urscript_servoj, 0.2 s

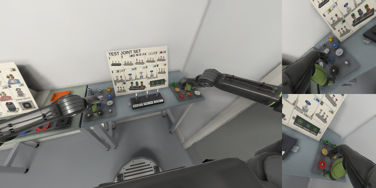R joints 82 78 -92 113 54 -59 57, 478 -377 872, 0 -1 -100, 98 -18 0, 44, tips 15 17 124, 23 76 125, 6 76 125, -10 40 66, -22 39 60. L joints 67 55 -79 129 39 -83 78, 438 183 860, 1 -1 -100, -100 -6 -1, 50, tips 15 -14 124, 24 -79 126, 6 -79 126, -10 -40 66, -22 -39 59. Torso joints 365. Base. Head -10 48. Camera 99 -14 1332, 66 -12 -74, -17 -98 0
servoj([1.4324, 1.3564, -1.5988, 1.9798, 0.9356, -1.0328, 0.9964]) # right
rq_move(138) # right
set_thumb([0.015, 0.017, 0.124]) # right
set_index([0.023, 0.076, 0.125]) # right
set_middle([0.006, 0.076, 0.125]) # right
set_ring([-0.010, 0.040, 0.066]) # right
set_little([-0.022, 0.039, 0.060]) # right
servoj([1.1726, 0.9566, -1.3773, 2.2527, 0.6758, -1.4483, 1.3631]) # left
rq_move(122) # left
set_thumb([0.015, -0.014, 0.124]) # left
set_index([0.024, -0.079, 0.126]) # left
set_middle([0.006, -0.079, 0.126]) # left
set_ring([-0.010, -0.040, 0.066]) # left
set_little([-0.022, -0.039, 0.059]) # left
set_torso([0.365])
set_base([0.000, 0.000, 0.0000])
set_head([-0.1743, 0.8392])

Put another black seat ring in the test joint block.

servoj([1.4323, 1.3550, -1.5991, 1.9788, 0.9351, -1.0330, 0.9968]) # right
set_index([0.023, 0.077, 0.125]) # right
set_little([-0.021, 0.039, 0.060]) # right
servoj([1.1131, 0.9613, -1.4034, 2.2299, 0.6026, -1.3990, 1.3737]) # left
rq_move(121) # left
set_thumb([0.015, -0.013, 0.124]) # left
set_little([-0.021, -0.039, 0.059]) # left
set_base([0.000, 0.000, -0.0001])
